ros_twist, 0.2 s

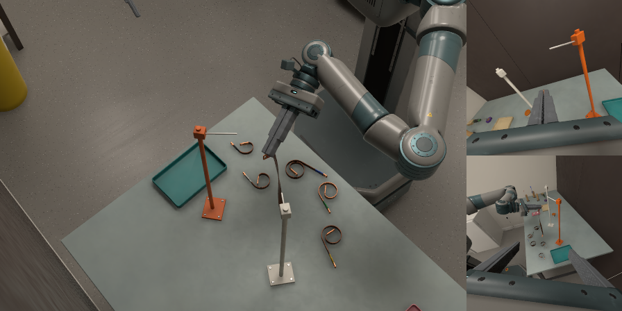R 652 -190 1304, -1 79 -61, 94 -20 -27, 128. L 646 275 1171, 85 37 -37, 27 -91 -31, 2. Camera 1094 870 2474, -25 -43 -87, -82 57 -5

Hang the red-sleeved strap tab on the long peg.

right_twist: {linear: {x: -0.001, y: 0.002, z: 0.001}, angular: {x: 0.00, y: 0.00, z: 0.00}}
right_gripper: {position: 0.128}
left_twist: {linear: {x: 0.003, y: 0.000, z: 0.055}, angular: {x: 0.05, y: -0.15, z: 0.25}}
left_gripper: {position: 0.000}
